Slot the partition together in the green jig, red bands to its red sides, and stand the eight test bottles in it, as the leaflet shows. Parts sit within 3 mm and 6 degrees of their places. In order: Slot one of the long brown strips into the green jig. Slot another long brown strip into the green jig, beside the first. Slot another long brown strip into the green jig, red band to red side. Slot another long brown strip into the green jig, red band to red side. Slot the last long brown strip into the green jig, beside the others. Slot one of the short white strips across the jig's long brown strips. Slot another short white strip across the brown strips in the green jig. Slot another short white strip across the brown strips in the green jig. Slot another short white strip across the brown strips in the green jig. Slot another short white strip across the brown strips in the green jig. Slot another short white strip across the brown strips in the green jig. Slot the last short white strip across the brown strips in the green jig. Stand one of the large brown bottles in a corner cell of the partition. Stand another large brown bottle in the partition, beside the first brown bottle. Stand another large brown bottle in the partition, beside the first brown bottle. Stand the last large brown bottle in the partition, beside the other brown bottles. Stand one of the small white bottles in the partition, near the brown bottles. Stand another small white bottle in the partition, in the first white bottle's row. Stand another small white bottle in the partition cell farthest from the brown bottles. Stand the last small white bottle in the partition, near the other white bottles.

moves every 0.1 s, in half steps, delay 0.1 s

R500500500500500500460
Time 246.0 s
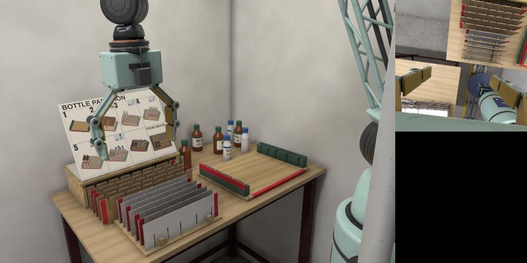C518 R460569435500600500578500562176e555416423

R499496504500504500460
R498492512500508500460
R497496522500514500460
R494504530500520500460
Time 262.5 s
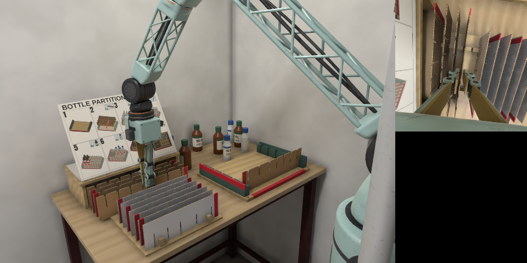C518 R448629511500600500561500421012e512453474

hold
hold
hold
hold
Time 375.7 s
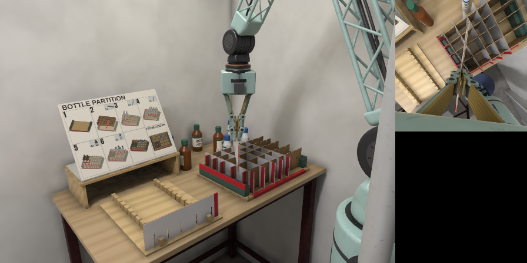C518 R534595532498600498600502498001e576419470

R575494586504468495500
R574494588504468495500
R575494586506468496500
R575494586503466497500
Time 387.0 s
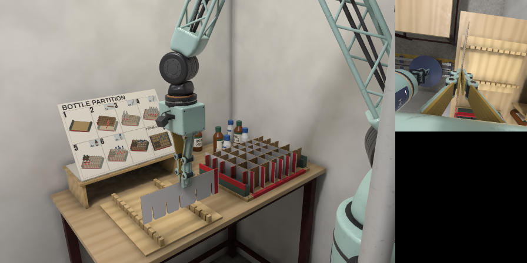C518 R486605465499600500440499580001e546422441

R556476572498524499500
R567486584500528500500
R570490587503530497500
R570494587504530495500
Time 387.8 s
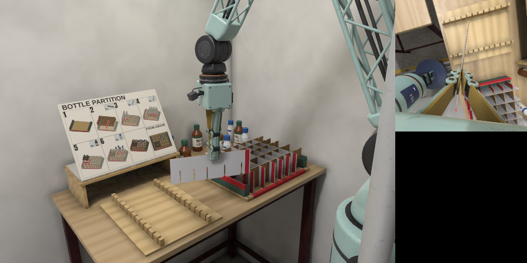C518 R511598496498600498474502597001e565417454

R572494587504530495500
R570494587504530495500
R570494587504530495500
R570494587504530495500
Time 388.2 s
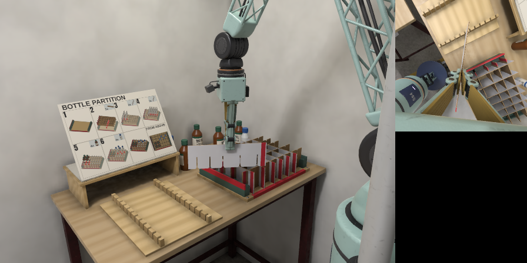C518 R526597514498600498496502600001e573417462

R572494587504532495500
R572494587504532495500
R569494589504530495500
R569494589504530495500
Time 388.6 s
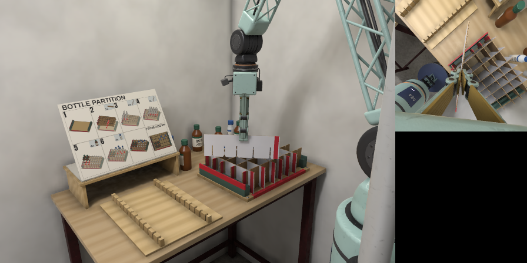C518 R541595532498600498518502598001e580418470

R569494589504530495500
R571494589504530495500
R572496587504530495500
R569496589504530495500
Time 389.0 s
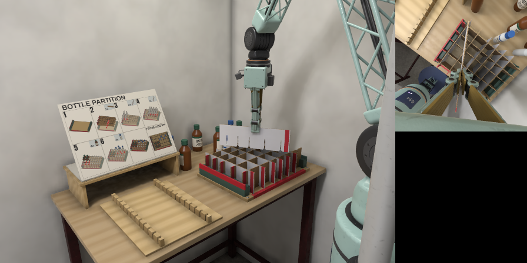C518 R555593550498600498539503592001e586421479

R569494589506530496500
R569494589506532496500
R570496587503532497500
R569498589503530497500
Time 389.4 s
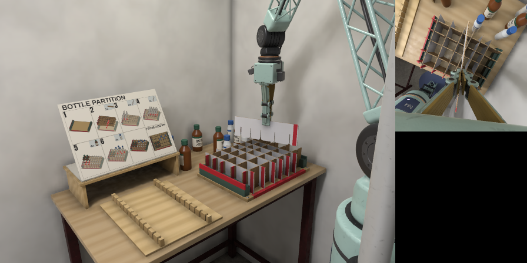C518 R570592569499600499559502581001e593424489

R568502586503530497500
R561510577503526497500
R549522561503520497500
R529538539503512497500
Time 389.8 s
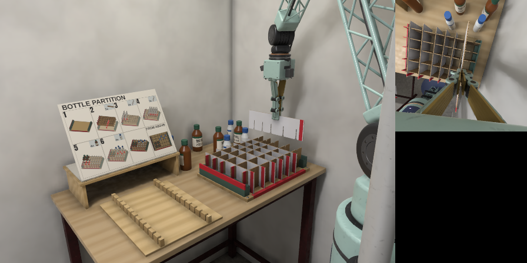C518 R584592586498600498574502567001e599429500

R511550516
R501548504505502497500
R498538499
R499520497503500499500
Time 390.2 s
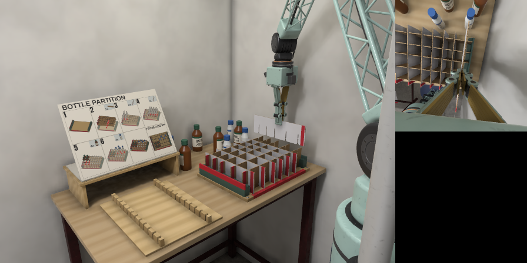C518 R588601591499600499578501562001e600434508

R498508499
hold
hold
hold
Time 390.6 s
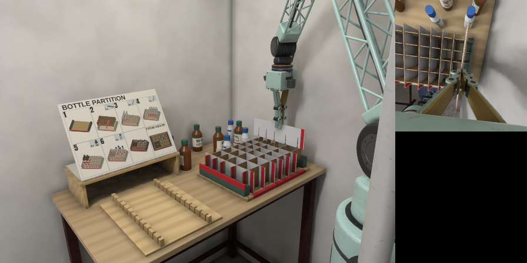C518 R588603591500600500578500562001e599435508

R500508500
R500516500
R500524500
R500524500
R500530500
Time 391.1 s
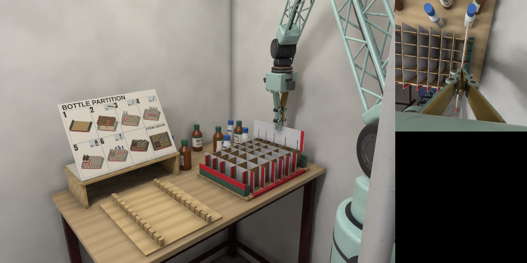C518 R588606591500600500578500562001e599436510

R500536500
R500546500
R500552500
R500554500
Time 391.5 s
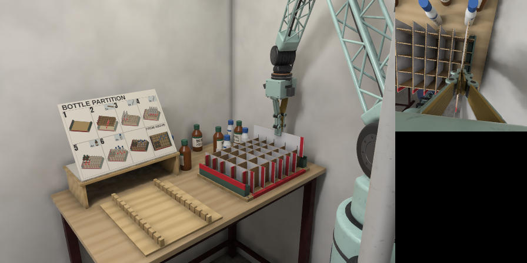C518 R588614591500600500578500562001e599440515

R500550500
R500542500
R500534500
R500522500
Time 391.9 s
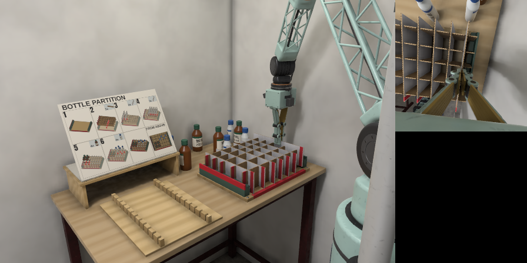C518 R588625591500600500578500562001e598445521

R501514498
hold
hold
hold
